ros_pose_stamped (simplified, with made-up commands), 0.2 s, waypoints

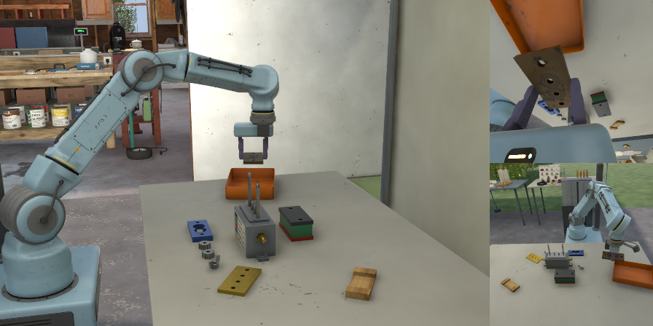R 635 187 936, -1 0 -100, 98 -22 -1, 52. Camera 285 -1227 1292, 20 95 -25, 98 -21 -2
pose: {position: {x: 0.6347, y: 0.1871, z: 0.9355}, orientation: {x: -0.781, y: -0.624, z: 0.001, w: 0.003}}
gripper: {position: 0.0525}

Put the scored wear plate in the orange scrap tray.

pose: {position: {x: 0.6449, y: 0.2326, z: 0.9125}, orientation: {x: -0.772, y: -0.636, z: 0.000, w: 0.005}}
gripper: {position: 0.0429}
